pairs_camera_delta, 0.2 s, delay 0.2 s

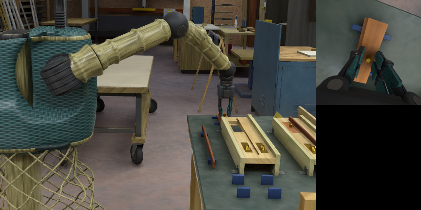R 347 41 2236, -1 97 25, 100 1 -1, 27. Base. Camera 619, 2 -97 -24

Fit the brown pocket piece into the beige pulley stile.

position x=+0 y=+0 z=+0 grip=-25 | base forward=+0 left=+0 turn_left=+0.0
